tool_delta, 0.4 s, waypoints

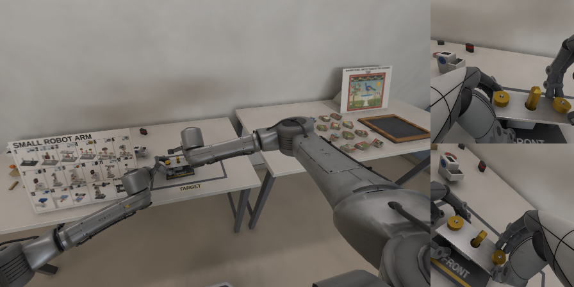R -135 563 532, 0 100 0, -33 0 94, 32, tips 15 27 134, 25 75 136, 6 75 135, -11 43 72. L -225 607 511, 56 73 39, 52 5 -85, 55, tips 13 -18 134, 25 -90 135, 7 -89 135, -11 -44 70. Base. Camera 637, 0 66 75, 100 0 0

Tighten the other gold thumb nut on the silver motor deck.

R501501501500500500474t501507501i500488500m500491500r500500500 L494500506500499501507t499505500i500500500m500498500r500500498 B500499500
